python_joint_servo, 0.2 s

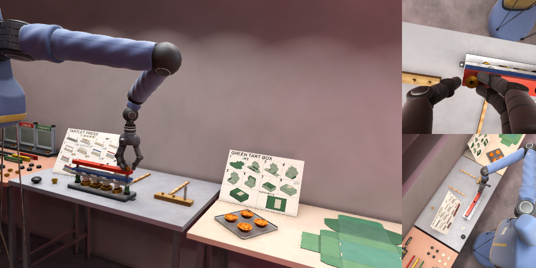R joints 78 86 -106 126 -68 -17 41, 435 -528 979, 0 0 -100, 6 100 0, 30, tips 0 -27 177, 15 26 178, -15 26 178. Torso joints 924. Base. Camera -900 -1172 1419, 96 20 -17, 22 -97 7
arm.servo_j([1.370, 1.493, -1.854, 2.207, -1.183, -0.295, 0.720])
arm.gripper.move(0.030)
arm.move_thumb(0.000, -0.027, 0.177)
arm.move_index(0.015, 0.026, 0.178)
arm.move_middle(-0.015, 0.026, 0.178)
torso.move(0.924)
base.move(0.000, 0.000, 0.000)

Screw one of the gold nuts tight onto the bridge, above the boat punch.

arm.servo_j([1.352, 1.490, -1.834, 2.210, -1.186, -0.305, 0.316])
arm.move_thumb(0.000, -0.027, 0.176)
arm.move_index(0.015, 0.025, 0.178)
